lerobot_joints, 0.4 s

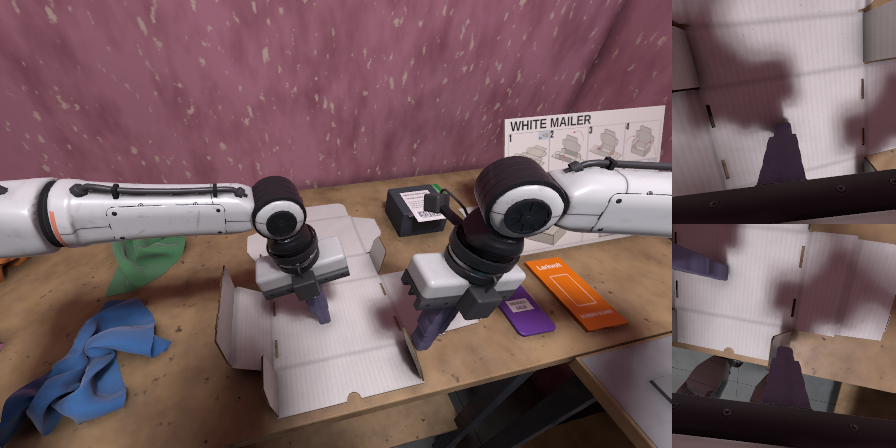R joints 97 54 -97 128 95 -78 66, 349 -160 67, -1 15 -99, 11 -98 -15, 0. L joints 92 18 -102 96 92 -68 84, 438 -16 15, 3 -19 -98, 11 -98 19, 0. Torso joints 295. Base. Head -6 40. Camera 153 -9 473, 76 -8 -65, -11 -99 0
{"right_j1.pos": 96.5, "right_j2.pos": 54.2, "right_j3.pos": -96.7, "right_j4.pos": 127.6, "right_j5.pos": 95.5, "right_j6.pos": -78.4, "right_j7.pos": 66.3, "right_grip.pos": 0, "left_j1.pos": 92.2, "left_j2.pos": 17.6, "left_j3.pos": -101.7, "left_j4.pos": 95.9, "left_j5.pos": 91.9, "left_j6.pos": -67.8, "left_j7.pos": 83.9, "left_grip.pos": 0, "t1.pos": 294.7, "forward.pos": 0.0, "left.pos": 0.0, "turn_left.pos": 0.0, "pan.pos": -6.2, "tilt.pos": 40.3}

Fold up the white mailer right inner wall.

{"right_j1.pos": 99.4, "right_j2.pos": 58.4, "right_j3.pos": -99.4, "right_j4.pos": 119.0, "right_j5.pos": 94.5, "right_j6.pos": -85.4, "right_j7.pos": 53.6, "right_grip.pos": 0, "left_j1.pos": 91.8, "left_j2.pos": 17.6, "left_j3.pos": -101.9, "left_j4.pos": 95.8, "left_j5.pos": 91.8, "left_j6.pos": -67.4, "left_j7.pos": 83.8, "left_grip.pos": 0, "t1.pos": 293.7, "forward.pos": 0.1, "left.pos": 0.0, "turn_left.pos": 0.0, "pan.pos": -6.3, "tilt.pos": 40.3}
